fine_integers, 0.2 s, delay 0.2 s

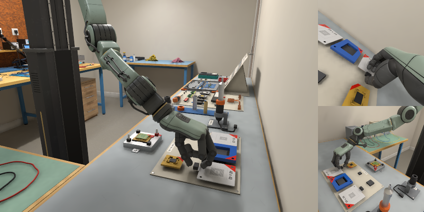R 688 -288 34, 19 0 -98, 98 3 19, 24, tips 20 34 148, 31 77 150, 8 78 149, -13 48 80. Base. Camera 798 -861 381, -35 89 -30, 93 37 0
68834,-28798,3427,20810,21551,2075,2409,1993,3439,14848,3071,7744,15023,806,7772,14947,-1339,4842,8014,0,0,0

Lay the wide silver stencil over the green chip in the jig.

68846,-28780,2700,20788,21517,2200,2349,1974,3423,14860,3070,7736,15025,805,7720,14955,-1341,4843,7950,-1,0,3
